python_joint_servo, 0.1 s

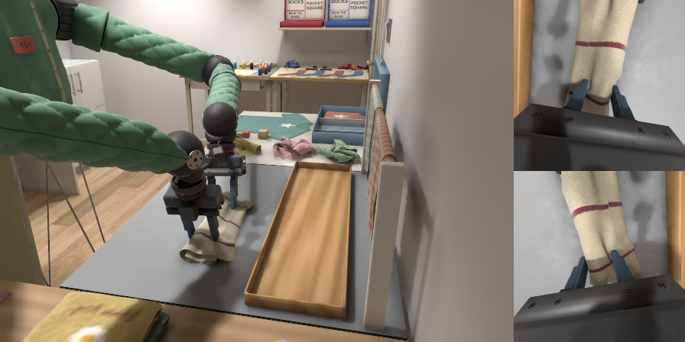R joints 89 62 -116 116 -99 53 -30, 665 -305 31, 9 23 -97, 99 -10 7, 42. L joints 69 19 -89 101 -112 72 -14, 681 -157 30, 5 -25 -97, -99 10 -7, 42. Torso joints 716. Base. Camera 875 -1063 494, -11 92 -38, 99 12 -1
right.servo_j([1.557, 1.088, -2.018, 2.017, -1.733, 0.917, -0.527])
right.gripper.move(0.042)
left.servo_j([1.196, 0.337, -1.560, 1.759, -1.959, 1.264, -0.247])
left.gripper.move(0.042)
torso.move(0.716)
base.move(0.000, 0.000, 0.000)

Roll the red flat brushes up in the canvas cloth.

right.servo_j([1.566, 1.093, -2.010, 2.023, -1.725, 0.927, -0.530])
right.gripper.move(0.037)
left.servo_j([1.204, 0.339, -1.553, 1.765, -1.949, 1.271, -0.245])
left.gripper.move(0.036)
